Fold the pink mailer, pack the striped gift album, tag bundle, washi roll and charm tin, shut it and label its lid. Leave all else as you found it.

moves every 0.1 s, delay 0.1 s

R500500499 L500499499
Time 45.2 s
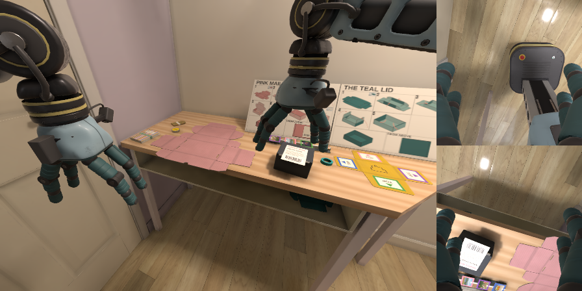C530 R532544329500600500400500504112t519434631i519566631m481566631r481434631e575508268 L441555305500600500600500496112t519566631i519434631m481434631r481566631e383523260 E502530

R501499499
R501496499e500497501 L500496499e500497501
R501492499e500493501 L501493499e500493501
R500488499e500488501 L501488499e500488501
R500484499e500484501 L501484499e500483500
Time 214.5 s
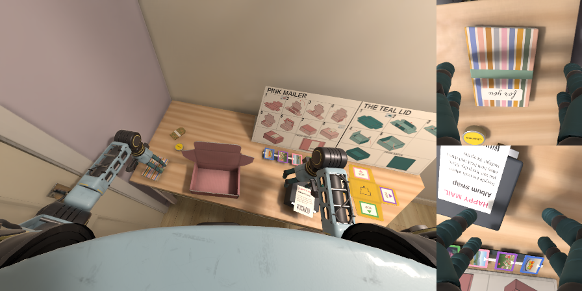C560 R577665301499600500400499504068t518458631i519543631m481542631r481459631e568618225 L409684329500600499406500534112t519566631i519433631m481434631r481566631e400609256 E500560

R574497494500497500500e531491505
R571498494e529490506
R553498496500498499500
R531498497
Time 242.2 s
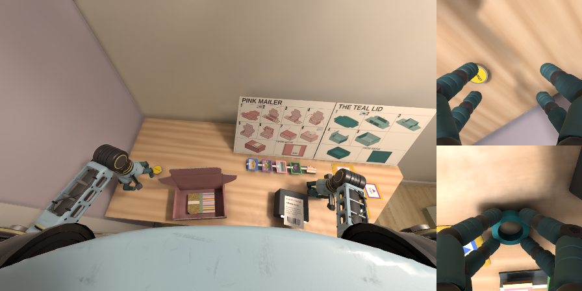C560 R607692297502600507402500521017t519485630i519518631m481521631r481481631e572617228 L412667307496600504427500432065t519541631i519459631m481459631r481541631e390603230 E500560

L514522554501478501500
L511541535502478501500
L507553519502479501500
L504545506502485501500
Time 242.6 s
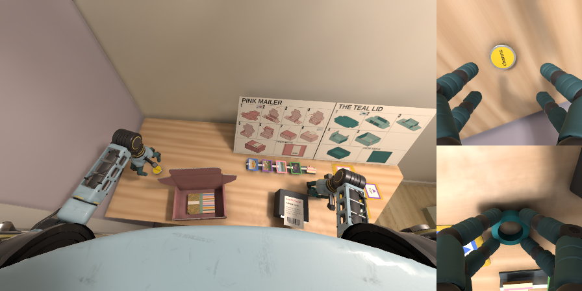C560 R607693297502600507402500521017t519485630i519518631m481521631r481481631e572617228 L415674323495600503445499416065t519541631i519459631m481459631r481541631e400611247 E500560

L502528501
hold
hold
hold
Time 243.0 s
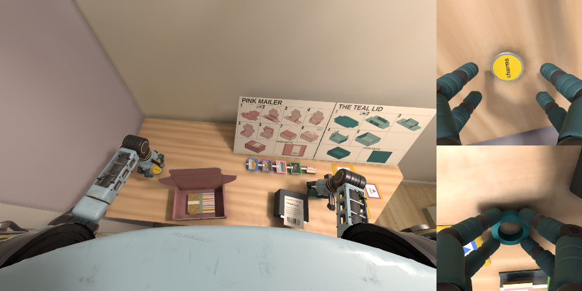C560 R607693297502600507402500521017t519485630i519518631m481521631r481481631e572617228 L416683325494600503454500411065t519541631i519459631m481459631r481541631e405613249 E500560

L500501498500500500500
L500500499
hold
R500500499
R500497499
R500492499
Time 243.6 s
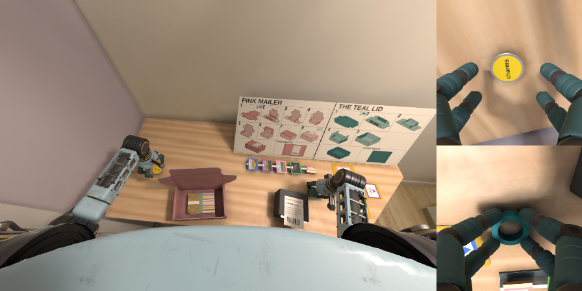C560 R607693297502600507402500521017t519485630i519518631m481521631r481481631e572617228 L416684325494600503454500411065t519541631i519459631m481459631r481541631e405613249 E500560

R500484499t499509498i501484494m501482494
R500475499t499505499i501489496m501488496r501512496
R500459499500499500500i501489496m501488496r501512496
R499445499500498500500t499507498i501488496m501487496r501513496e505496490
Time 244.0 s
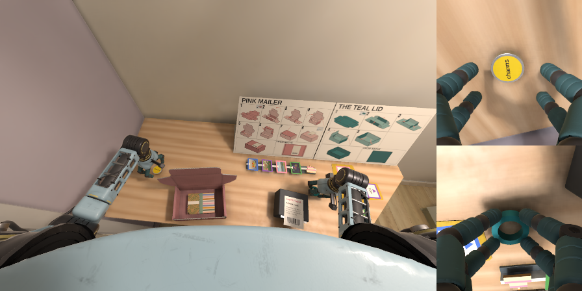C560 R607689297502600507402500521017t519484631i519518631m481521631r481481631e572617227 L416684325494600503454500411065t519541631i519459631m481459631r481541631e405613249 E500560

R492440499500496500500t500508497i501486495m501485495r501515494e503496490
R482445498500496500500t500509496i501485494m501483494r501517493
R466459496500495500500t500510496i501484493m501483494r501518493
R450474494500495500500i501484494m501483494r501517494 L500500499
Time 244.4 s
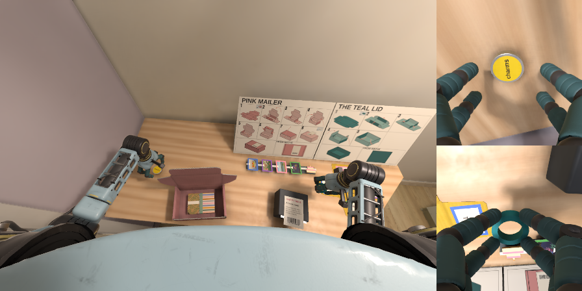C560 R605672297502600507402500518017t519485631i519518631m481521631r481481631e573616223 L416684325494600503454500411065t519541631i519459631m481459631r481541631e405613249 E500560

R437487493499495501500t499509497i501484493m501483494r501517493
R429494492499495501500i501484493m501483494r501517493e472502483
R426498492500496501500e469501484
R425499492500496501500e469500485
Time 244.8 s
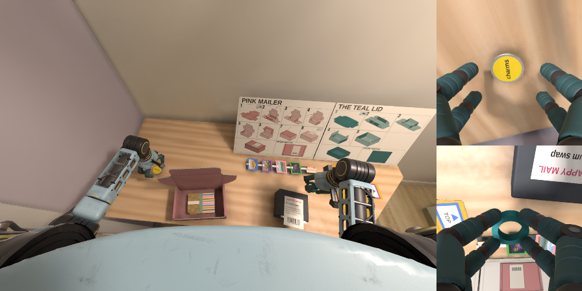C560 R589666296502600507401501513017t519485631i519518630m481521631r481481631e568616218 L416684325494600503454500411065t519541631i519459631m481459631r481541631e405613249 E500560

R424499492500495501500e471499486
R424499492500495501500e473499488
R425499492500495501500t500508498i501486495m501484495r501515495e473498490
R425500492500495501500t500509497i501484494m501482494r501517494e474498492
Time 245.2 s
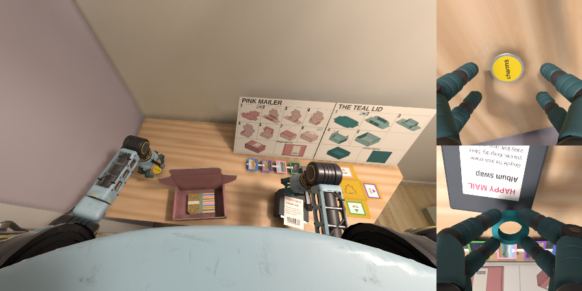C560 R565666293502600507400501508017t519485631i519518630m481521631r481481631e559616213 L416684325494600503454500411065t519541631i519459631m481459631r481541631e405613249 E500560

R425500492500495501500i501484494m501483494r501517494e474498495
R425500491500495501500i501484494m501483494r501517493e474499497
R425499491500495501500t499506498i501489496m501488496r501512495e474499499
R426499492500496501500i501488496m501487496r501513495e474499501
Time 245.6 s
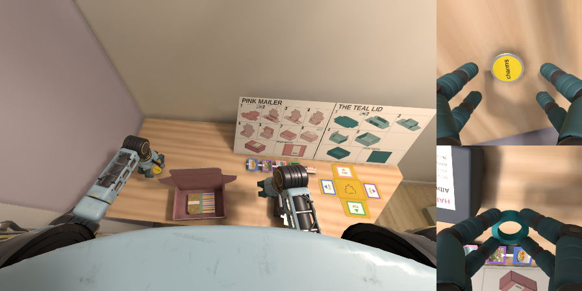C560 R542666291501600507400501503017t519485631i519518630m481521631r481481631e551615211 L416684325494600503454500411065t519541631i519459631m481459631r481541631e405613249 E500560

R426499492500496501500t499508497i501487495m501485495r501515494e473498504
R426499492501496501500t500509497i501485495m501484495r501517494e480501509
R425499492501496501500t500506498i501489496m501488496r501513496e485503515
R425499492501496501500t500507498i501488496m501486496r501514495e492507523
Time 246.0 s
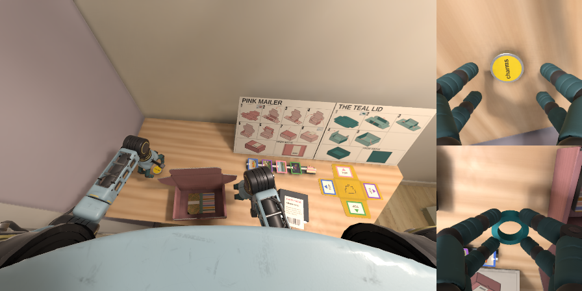C560 R519666289501600507400501499017t519484631i519518630m481521631r481481631e543615213 L416684325494600503454500411065t519541631i519459631m481459631r481541631e405613249 E500560

R427500492t499508497i501486495m501485495r501516494e495510532
R430503492t499510497i501484494m501483494r501518493e497510538
R441514492i501484494m501483494r501518493e499509539
R455527494i501484494m501483494r501518494e498506533
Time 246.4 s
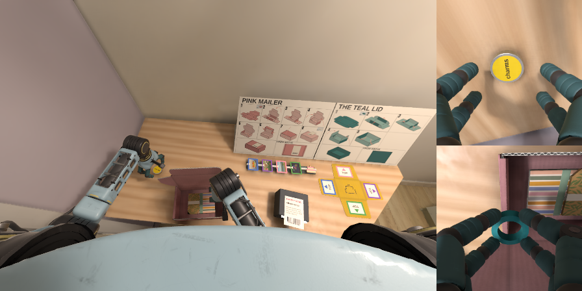C560 R496666287501600508400501495017t519484631i519518630m481521631r481481631e540617221 L416684325494600503454500411065t519541631i519459631m481459631r481541631e406613249 E500560

R472545495499500501500i501484494m501483494r501517494e500504523
R487556497e500503515
R496551498
R501539499
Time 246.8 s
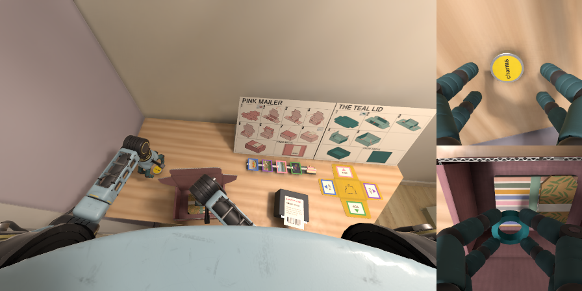C560 R484677285501600508400501495017t519485631i519518630m481521631r481481631e540619229 L416684325494600503454500411065t519541631i519459631m481459631r481541631e406613249 E500560

R503523499
R502514499
Rt500507497i501487495m501485495r501515494
Rt500506498i501489496m501488496r501512496
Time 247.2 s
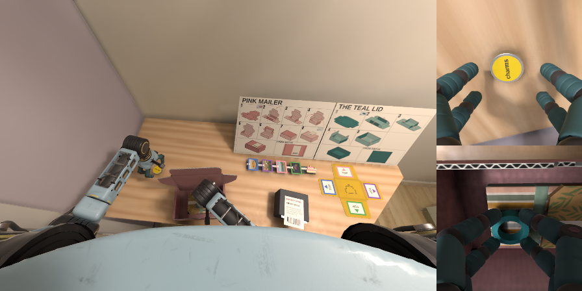C560 R483687285500600507400501495017t519485631i519518630m481521631r481481631e540619231 L416684325494600503454500411065t519541631i519459631m481459631r481541631e405613249 E500560

Ri501489496m501488496r501512496
Ri501489496m501488496r501512495
Rt499506498i501489496m501488496r501513495
Ri501489496m501488496r501513495
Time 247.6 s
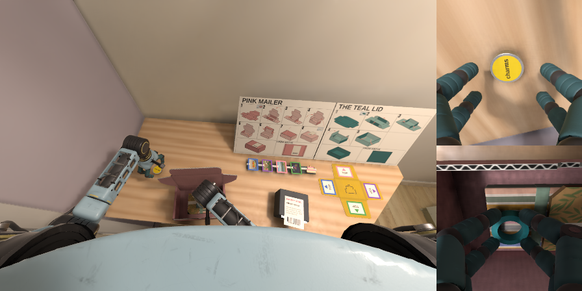C560 R483688285500600507400500495018t519484631i519518630m481521631r481481631e540619231 L416684325494600503454500411065t519541631i519459631m481459631r481541631e406613249 E500560

Ri501489496m501488496r501513496
hold
R502500499i501489496m501488496r501513496
Ri501489496m501488496r501513496
Ri501489496m501488496r501513495
Ri501489496m501488496r501513495
Ri501489496m501488496r501513495
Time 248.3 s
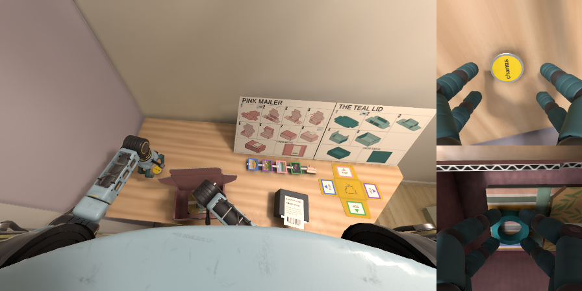C560 R484688285500600507400500495018t518484631i519518630m481521631r481481631e540619231 L416684325494600503454500411065t519541631i519459631m481459631r481541631e406613249 E500560

Ri501489496m501487496r501513496
Ri501489496m501487496r501513496
Ri501489496m501487496r501513496
Rt500503499i501495498m501494498r501506498 L502505499t500495500i500505500m500505500r500495500
R501501499t500501500i500501500m500501500r500501500 L503515500
Rt500498500i500502500m500502500r500498500 L504523501t500495500i500505500m500505500r500495500
Rt500496500i500504500m500504500r500496500 L503524501t500495500i500505500m500505500r500495500
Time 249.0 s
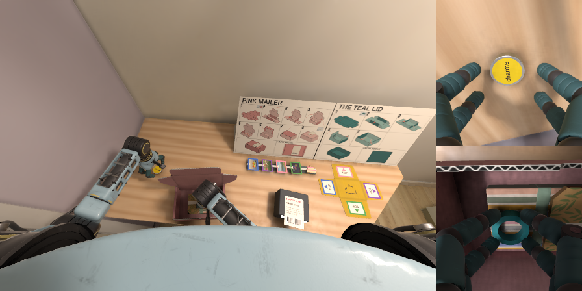C560 R484688285500600507400500495020t519484631i519520631m481523631r481480631e540619231 L417686325494600503454500411058t519537631i519463631m481463631r481537631e406613250 E500560

R501500499t500487500i500510500m500510500r500489500 L502519500t500495500i500505500m500505500r500495500
R501499499t500483499i500514500m500514500r500486499 L502513499t500495500i500505500m500505500r500495500
R501486499t500488500i500515500m500514500r500491500 L501507499t500495500i500505500m500505500r500495500
R501466499t500496500i500512500m500512500r500497500 Lt500495500i500505500m500505500r500495500
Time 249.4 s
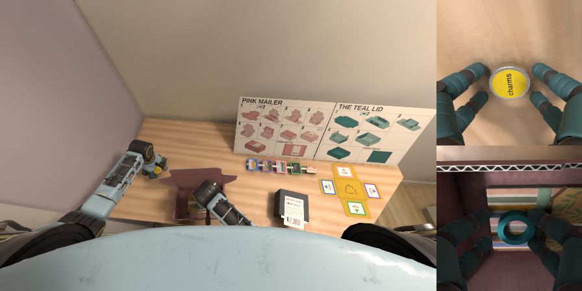C560 R484688285500600507400500495044t519470631i519529631m481532631r481469631e540619231 L417692325494600503454500411047t519531631i519468631m481468631r481532631e408614251 E500560

R503449499i500508500 Lt500495500i500505500m500505500r500495500
R507441499 L501500499t500495500i500505500m500505500r500495500
R519447501499501500500i500502500m500501500 Lt500495500i500505500m500505500r500495500
R535460503i500499500m500499500 Lt500495500i500505500m500505500r500495500
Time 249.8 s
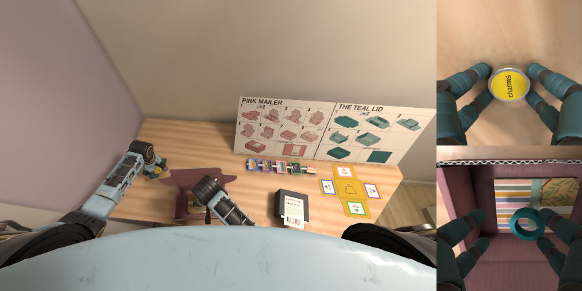C560 R485673285500600507400500495054t519468631i519539631m481541631r481468631e541619229 L417693325494600503454500411037t519525631i519472631m481473631r481527631e409614252 E500560

R551475505497502500500i500498500m500497500 Lt500495500i500505500m500505500r500494500
R563486506497502499500i500497500m500496500 Lt500495500i500505500m500501500r500494500
R569492506497502499500i500496500m500495500e536499488 Lt499500500i500505500r500499500
R572495506497502499500i500496500m500495500e537497488 Lt500498499i500503499m500505499r500496499
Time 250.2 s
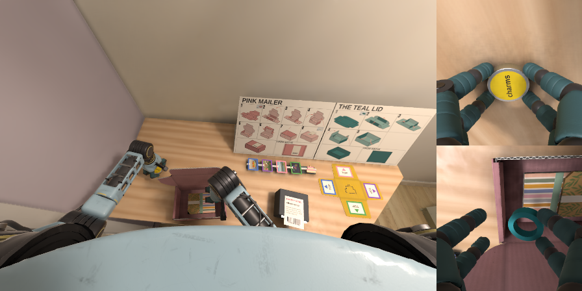C560 R499665287500600505400500497052t519468631i519537631m481539631r481468631e548620227 L417693325494600503454500411030t519522631i519476631m481475632r481523632e409614252 E500560

R573496506497502499500i500496500m500496500e537496488 Lt500494498i500510497m500513497r500490497
R573496506497502499500m500497500e537495490 Lt500489496i500515495m500518494r500483494
R562496505498502499500 Lt500488496i500516495m500518494r500482494
R541497503i500498501m500498500 L500500499
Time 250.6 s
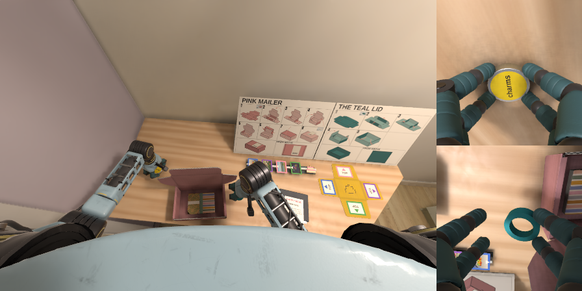C560 R521664288500600501400500499048t519468631i519533631m481535631r481468631e559619223 L417693325494600503454500411027t519521630i519478631m481477631r481522631e409614252 E500560

hold
hold
hold
Ri500501500
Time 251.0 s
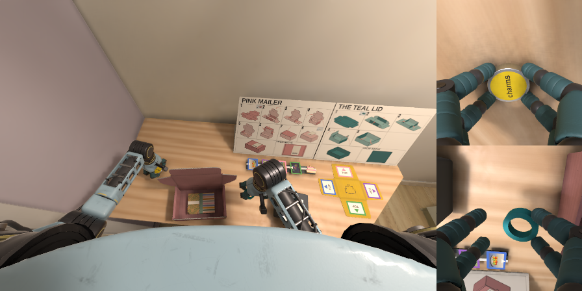C560 R529664289500600501400500500047t519468631i519531632m481534631r481468631e564618222 L417693325494600503454500411027t519520630i519478631m481477631r481522631e408614252 E500560

hold
R494500499m500501500
R483501498501499500500i500501499
R468501497
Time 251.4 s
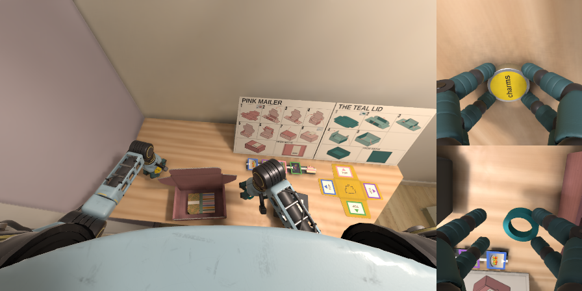C560 R528664289500600501400500500047t519468631i519532632m481534631r481468631e564618222 L417693325494600503454500411027t519520630i519478631m481477631r481522631e408614252 E500560

R454500495502498500500i500501499
R443500494502498501500
R436501493503498501500
R434502493i500501500e461502508
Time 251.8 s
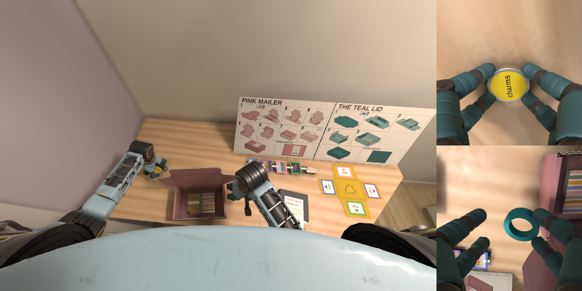C560 R514664288501600502400501498048t519468631i519533631m481534631r481468631e558619224 L417693325494600503454500411027t519520630i519478631m481477631r481522631e408614252 E500560

R434503493503498501500 Lt500491498i500514496m500516495r500485495
R438507494m500501500 Lm500517494r500484494
R445513495503498501500 Lt499490497i500515495m500518494r500483494
R457522495
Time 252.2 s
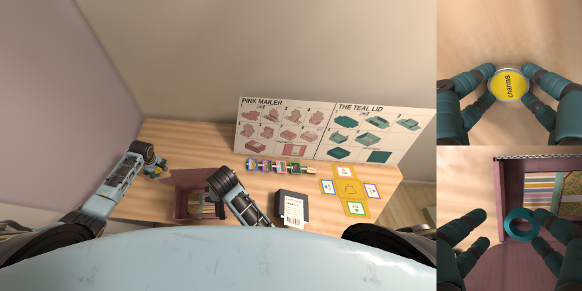C560 R494666286501600505400501496048t519468631i519533631m481535631r481468631e547620227 L417693325494600503454500411027t519520631i519478631m481477631r481522631e409614252 E500560

R471531496i500500501
R484537497
R493539498
R499537499
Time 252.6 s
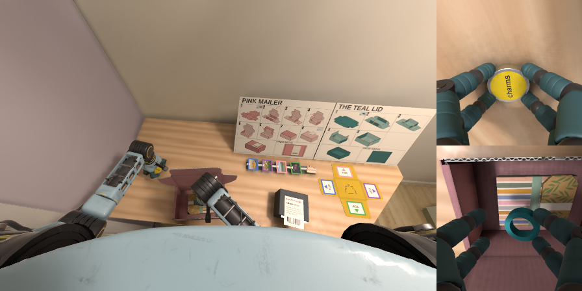C560 R484675286500600506400501495048t519468631i519533631m481535631r481468631e540619230 L417693325494600503454500411026t519520631i519478631m481477631r481522631e409614252 E500560

R501533499
R502526499
R501520499
R501514499m500499501
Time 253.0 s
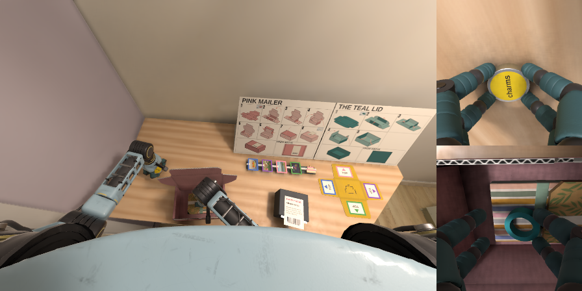C560 R484685285500600506400500495048t519468631i519533632m481535631r481468631e540619231 L417693325494600503454500411026t519520631i519478631m481477631r481522631e409614252 E500560

R501509499
R501506499
R501504499i500500499
R501504499 Lt500491498i500514496m500516495r500485495
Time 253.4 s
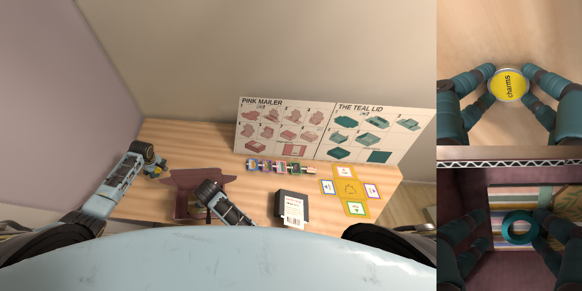C560 R484688285500600506400500496048t519468631i519533632m481535632r481468631e540619232 L417693325494600503454500411026t519520631i519478631m481477631r481522631e409614252 E500560

R500503499i500499500m500499500 Lt500490497i500515495m500518494r500483494
Rm500497499 Lt500491498i500514496m500516495r500485495
Lt500490497i500515495m500518494r500483494
hold
Ri500501501
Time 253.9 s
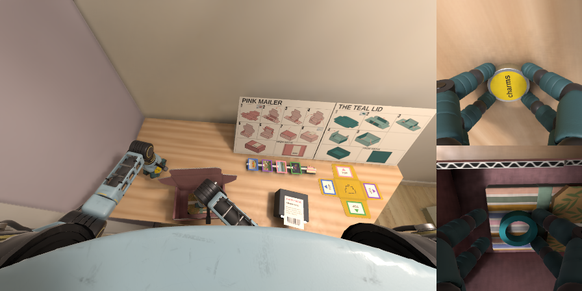C560 R484689285499600506400499496047t519468631i519532630m481533631r481468631e540619232 L417693325494600503454500411026t519520631i519478631m481477631r481522631e409614252 E500560

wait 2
R501500499 L501496499
R501497499i500502501 L501492499
R500492499 L501484499
R499485499 L501474499500501500500
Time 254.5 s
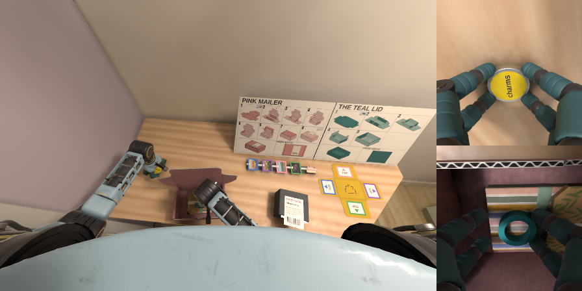C560 R484688285499600506400499496047t519468631i519532631m481532631r481468631e540619232 L417692325494600503454500411026t519520631i519478631m481477631r481522631e408614251 E500560

R499472499i500499500 L501457499500507500500
R501460499 L500443498500514500500e482493492
R505449499 L498438490500519500500
R512445500 L496444479500522500500
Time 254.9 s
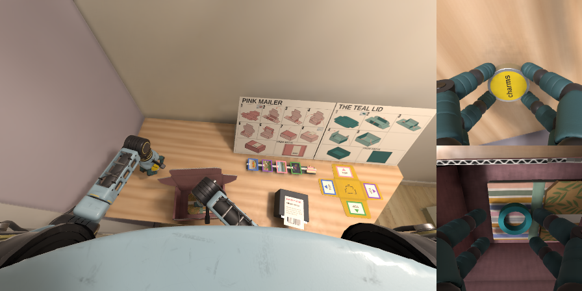C560 R483682285500600506400500495048t519468631i519532631m481532631r481468631e540619231 L417682325494600504449500414026t519520631i519478631m481477631r481522631e405613249 E500560

R528455501499501500500e511500491 L492459462500523500500
R545469503498501500500e520501490 L489475446500524501500
R559483504497502500500 L488488434499524501500
R568491505497502499500 L492495428499524501500
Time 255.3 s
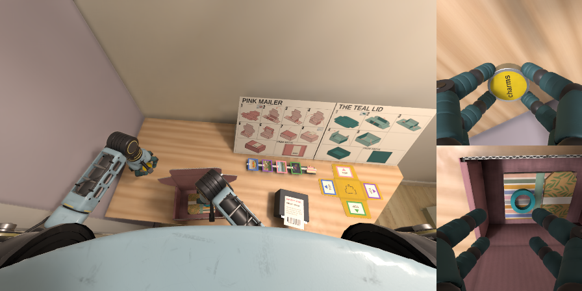C560 R490667286499600506400499496047t519468631i519532631m481532631r481468631e544619228 L415667316495600506431501428026t519520631i519478631m481477631r481522631e395608240 E500560

R572496506497502499500 L504497428499524500500
R574497507497502499500 L517499430499525500500
R574498507497502499500 L532499436499525500500
R570498506497502499500e534495491 L544500443499524500500
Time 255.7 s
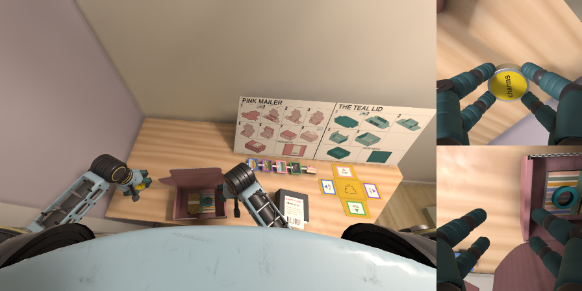C560 R511665288499600502400499498047t519468631i519532631m481532631r481469631e555619225 L414666295496600507415500448026t519520631i519478631m481477631r481522631e386597223 E500560

R552498505e523495493 L555500459499524500500e505500488
L563500475499523499500e515518502
R513499501 L569499492499523499500e526534515
L573499503499523499500e535542524
